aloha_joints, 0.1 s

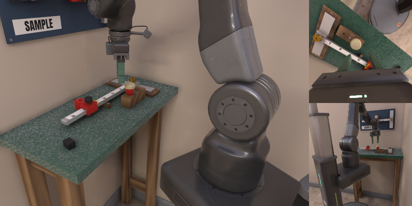R joints -19 28 96 0 55 131, 487 78 970, 0 0 -100, -93 37 0, 57. Torso joints 457. Base. Camera -177 396 1241, 73 -51 -45, -55 -83 5
[-0.329, 0.493, 1.681, 0.002, 0.962, 2.280, 0.52, 0.457, 0.000, 0.000, 0.000]

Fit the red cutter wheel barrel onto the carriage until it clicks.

[-0.260, 0.486, 1.695, 0.003, 0.957, 2.123, 0.52, 0.457, 0.000, 0.000, 0.000]
